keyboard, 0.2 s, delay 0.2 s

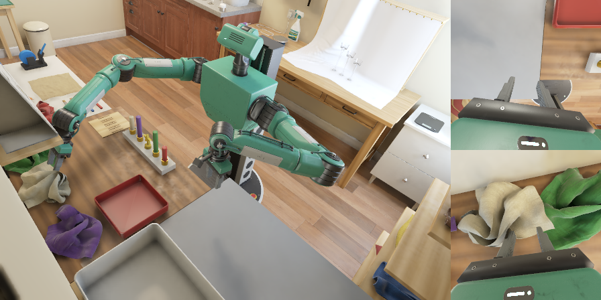R -568 887 773, -32 89 -32, -70 1 71, 46. L 65 755 661, -1 100 0, -57 0 82, 48. Base. Camera 1727, 10 67 74, 99 -14 0

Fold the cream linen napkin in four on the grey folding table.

R> d2 f5 x5
